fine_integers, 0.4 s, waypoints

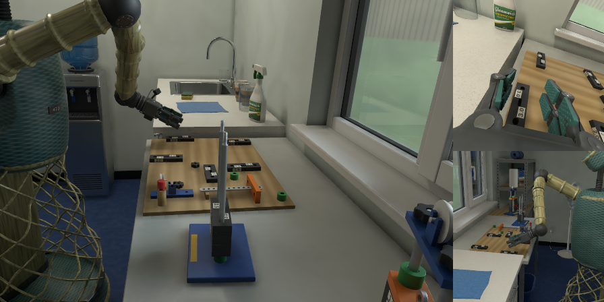R 517 329 103, 81 36 -46, 41 -91 0, 58. Base. Camera 1065 -971 494, -23 91 -35, 97 26 4
51691,32901,10295,-24569,-5244,-15022,5787,0,0,0

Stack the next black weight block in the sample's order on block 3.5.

53204,33650,4169,-24445,-5356,-15027,5787,-4,0,0
